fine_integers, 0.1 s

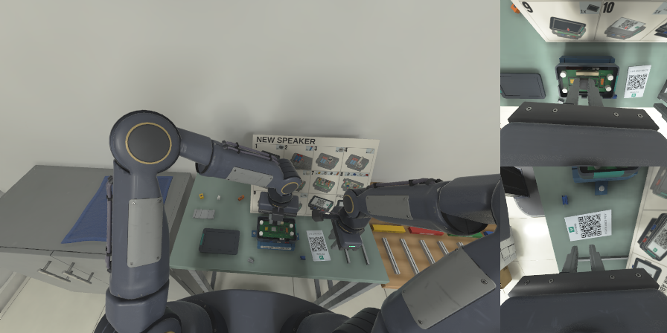R 325 -240 72, 0 0 -100, 100 3 0, 21. L 378 -56 89, 0 0 -100, -8 -100 0, 15. Base. Camera 52 4 696, 68 5 -73, 7 -100 0
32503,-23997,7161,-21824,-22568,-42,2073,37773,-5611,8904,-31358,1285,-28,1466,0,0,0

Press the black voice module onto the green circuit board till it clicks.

32416,-24395,7083,-21840,-22578,-2,2073,36686,-7574,8640,-31460,191,-25,772,3,-1,1
